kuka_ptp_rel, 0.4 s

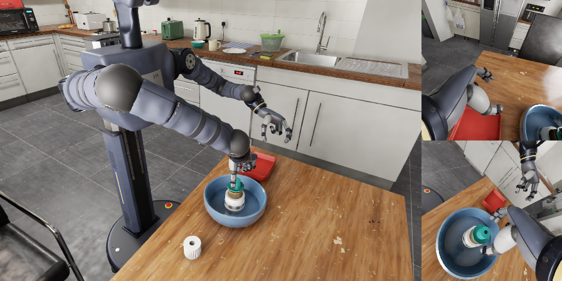R joints 110 16 -135 88 -17 37 98, 493 0 146, 0 0 -100, -24 97 0, 73, tips 15 3 125, 23 91 126, 6 91 125, -10 40 66, -21 39 60. L joints 6 56 -14 128 31 -57 92, 521 246 180, 37 -60 -71, -85 -53 0, 68, tips 15 -5 124, 24 -89 126, 6 -88 125, -10 -40 66, -21 -39 60. Torso joints 679. Base. Camera 801 -591 689, -49 70 -52, 82 58 0

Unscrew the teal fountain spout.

R: PTP_REL {A1 -7.69, A2 -1.34, A3 6.30, A4 -8.28, A5 -7.18, A6 12.94, A7 -9.53}
R: GRIP(73.6)
L: PTP_REL {A1 -0.02, A2 -0.05, A3 -0.04, A4 -0.02, A5 -0.07, A6 0.02, A7 0.00}
L: GRIP(68.3)
